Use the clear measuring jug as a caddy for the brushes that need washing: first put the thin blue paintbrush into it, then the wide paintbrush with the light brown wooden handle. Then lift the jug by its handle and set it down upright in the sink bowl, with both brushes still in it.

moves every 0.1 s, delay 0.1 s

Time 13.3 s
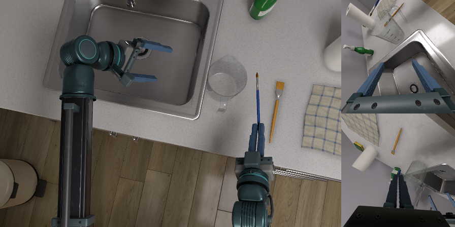C582 R552736277522552582409541499005e537703200 L493747319571570509455554429080e449703288

R499491501498494481500
R499490502498494481500
R499490502498495481500
R498489502498495482500
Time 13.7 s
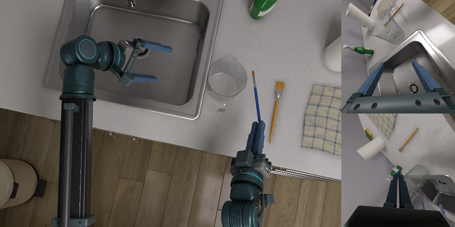C582 R552733278529547583424565490005e533703200 L493747319571570509455554429080e449703288

R498489502498495482500
R498488502498494481500
R497488502498494481500
R496488502498495481500
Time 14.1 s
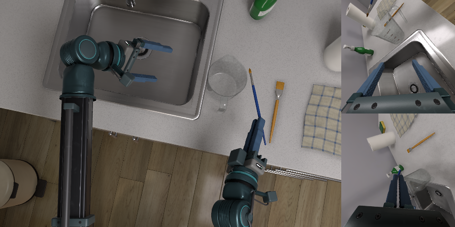C582 R551729280536540584449584481005e529703201 L493747319571570509455554429080e449703288

R496488503497496481500
R496488503497496481500
R495487502497495482500
R495487502497495482500
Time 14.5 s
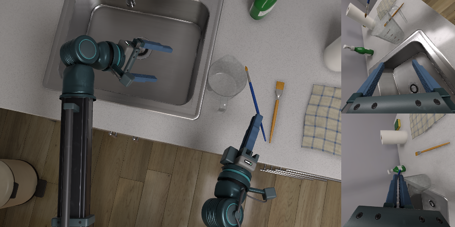C582 R549724281540534585476594475005e525703202 L493747319571570509455554429080e449703288

R495487502497495481500
R494486502497496481500
R494486502497496481500
R494487503497495481500
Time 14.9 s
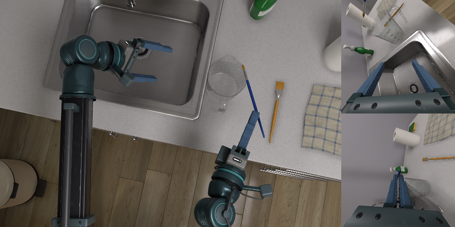C582 R547720282543526586504595469005e522703203 L493747319571570509455554429080e449703288

R493487503497495481500
R492487503497496481500
R492487502497496481500
R493488503496495482500
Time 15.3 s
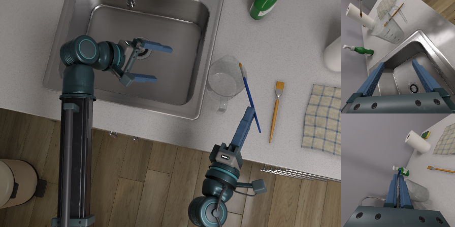C582 R544715284544519588529589466005e520703203 L493747319571570509455554429080e449703288

R492489503496495482500
R491491504495495482500
R491492504495496482500
R492495504494496482500
